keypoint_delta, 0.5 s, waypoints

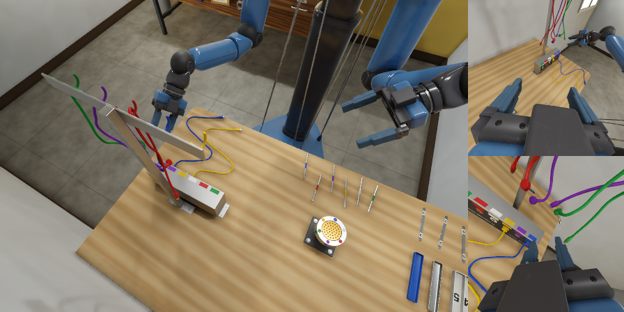R -260 604 432, -40 61 -68, -77 -63 -11, 36. L 269 436 323, -86 50 -8, -9 0 100, 94. Base. Camera 831, -3 87 49, 100 3 0

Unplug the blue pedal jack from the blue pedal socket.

R502591498516495491499537533 L500500500
